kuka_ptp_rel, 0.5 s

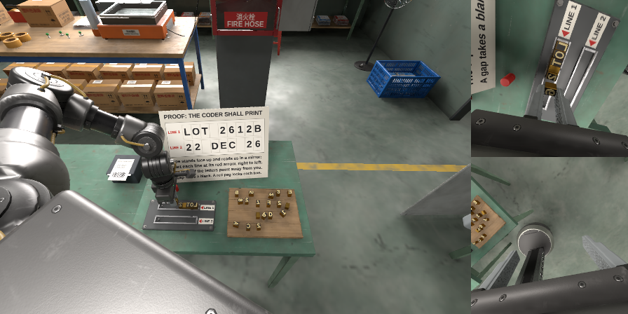R joints -35 145 34 124 -53 27 165, 440 -317 396, 0 0 -100, 0 -100 0, 110. L joints 79 63 -123 118 -53 -23 -100, 339 408 62, 0 0 -100, -86 -51 0, 19. Torso joints 912. Base. Head 28 50. Camera 118 37 743, 57 30 -77, 47 -88 0

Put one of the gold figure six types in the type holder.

R: PTP_REL {A1 0.05, A2 0.04, A3 0.06, A4 0.11, A5 0.00, A6 -0.01, A7 0.14}
L: PTP_REL {A1 -0.47, A2 0.61, A3 -0.08, A4 -0.68, A5 0.99, A6 0.25, A7 -4.07}
L: GRIP(9.9)
